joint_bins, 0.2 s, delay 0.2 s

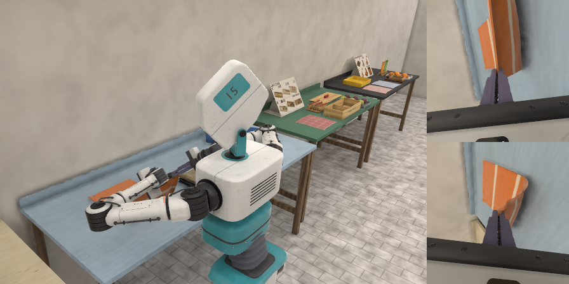R joints 82 59 -93 133 -146 54 -7, 510 -119 999, 71 37 -60, -65 1 -76, 3. L joints 78 46 -86 132 32 -77 -5, 513 104 999, 75 -19 -64, -65 1 -76, 3. Torso joints 381. Base. Camera -632 986 1880, 58 -71 -41, -77 -64 3

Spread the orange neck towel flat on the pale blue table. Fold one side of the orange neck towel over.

118 129 124 134 120 132 134 0 120 129 122 134 123 126 134 1 128 128 128 128
